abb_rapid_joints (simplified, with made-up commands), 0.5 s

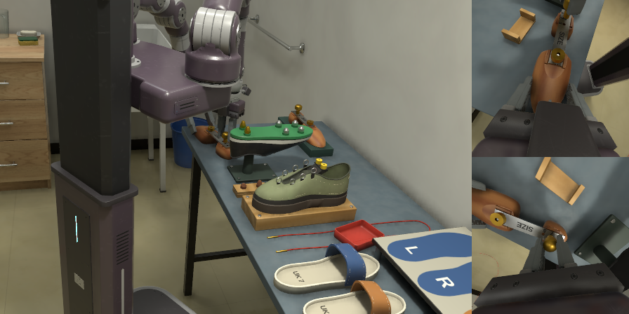R joints -34 51 40 75 1 13 -162, 378 25 878, 0 1 -100, 25 -97 -1, 26. L joints 20 89 15 55 -137 -59 21, 430 182 825, -18 -69 -70, -97 25 1, 70. Torso joints 871. Base. Camera -788 -990 1563, 69 57 -44, 67 -74 10
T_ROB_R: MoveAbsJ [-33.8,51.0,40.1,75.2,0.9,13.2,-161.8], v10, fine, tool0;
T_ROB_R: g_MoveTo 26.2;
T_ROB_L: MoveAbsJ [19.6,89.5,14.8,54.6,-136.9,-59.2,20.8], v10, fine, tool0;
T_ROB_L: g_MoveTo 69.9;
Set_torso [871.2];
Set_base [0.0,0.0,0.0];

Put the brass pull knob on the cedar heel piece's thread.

T_ROB_R: MoveAbsJ [-33.8,51.7,40.1,74.9,0.6,12.3,-138.7], v10, fine, tool0;
T_ROB_R: g_MoveTo 0.1;
T_ROB_L: MoveAbsJ [19.5,89.4,15.0,54.7,-136.5,-58.7,20.3], v10, fine, tool0;
T_ROB_L: g_MoveTo 84.9;
Set_base [-0.1,0.1,0.0];
